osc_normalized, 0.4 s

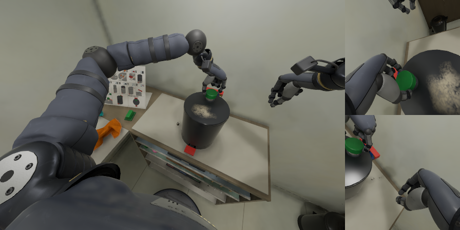R 531 -171 350, -1 0 -100, 96 29 -1, 0, tips 15 38 125, 16 56 125, 7 44 74, -10 40 66, -22 39 59. L 564 37 297, -1 0 -100, -47 89 1, 29, tips 15 -17 124, 16 -76 125, 6 -45 63, -10 -43 56, -22 -42 51. Base. Camera 119 31 635, 58 26 -77, 41 -91 0

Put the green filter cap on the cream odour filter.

[0.000, 0.000, 0.000, 0.000, 0.000, 0.000, 1.00, 0.000, 0.000, 0.000, 0.000, 0.000, 0.000, 0.000, 0.000, 0.000, 0.000, 0.000, 0.000, 0.000, 0.000, 0.000, -0.008, -0.003, -0.084, -0.013, -0.006, 0.027, 0.71, 0.000, 0.000, 0.000, 0.000, 0.000, 0.000, 0.000, 0.000, 0.000, 0.000, 0.000, 0.000, 0.000, 0.000, 0.000, 0.000, 0.000, 0.000]
